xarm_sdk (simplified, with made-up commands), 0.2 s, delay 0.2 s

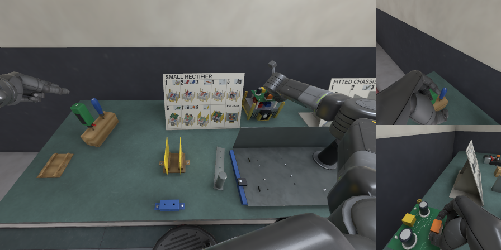R 581 -634 156, 57 -10 -82, -18 -98 -1, 14, tips 15 26 124, 15 65 126, 7 43 70, -10 40 63, -21 39 57. L 537 256 382, 54 -54 -64, -71 -71 0, 21, tips 15 -22 124, 15 -73 126, 6 -44 74, -10 -41 66, -22 -39 60. Base. Head -16 47. Camera 60 -15 631, 66 -19 -73, -27 -96 0
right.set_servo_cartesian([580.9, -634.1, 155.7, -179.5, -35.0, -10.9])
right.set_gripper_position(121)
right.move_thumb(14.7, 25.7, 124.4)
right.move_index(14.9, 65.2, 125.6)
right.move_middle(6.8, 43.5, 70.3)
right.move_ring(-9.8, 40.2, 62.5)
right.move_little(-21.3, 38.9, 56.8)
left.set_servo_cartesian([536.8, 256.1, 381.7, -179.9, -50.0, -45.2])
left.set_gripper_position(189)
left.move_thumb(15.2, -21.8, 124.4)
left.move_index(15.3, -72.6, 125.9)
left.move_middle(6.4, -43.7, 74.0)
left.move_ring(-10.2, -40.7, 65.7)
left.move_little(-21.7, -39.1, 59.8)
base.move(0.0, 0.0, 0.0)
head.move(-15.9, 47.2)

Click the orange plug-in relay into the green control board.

right.set_servo_cartesian([580.8, -634.1, 158.1, -179.5, -35.1, -10.9])
right.set_gripper_position(138)
right.move_thumb(14.3, 23.8, 124.6)
right.move_index(15.0, 66.9, 125.9)
right.move_middle(6.7, 43.4, 69.0)
right.move_ring(-9.9, 40.8, 61.7)
right.move_little(-21.1, 39.4, 56.2)
left.set_servo_cartesian([536.6, 256.2, 381.9, -179.9, -49.9, -45.2])
left.set_gripper_position(184)
left.move_thumb(15.3, -21.9, 124.4)
left.move_index(15.3, -72.4, 125.8)
left.move_middle(6.3, -43.3, 73.8)
left.move_ring(-10.2, -40.7, 65.4)
left.move_little(-21.6, -39.4, 59.4)
base.move(-0.1, -0.1, 0.0)
head.move(-15.8, 47.1)
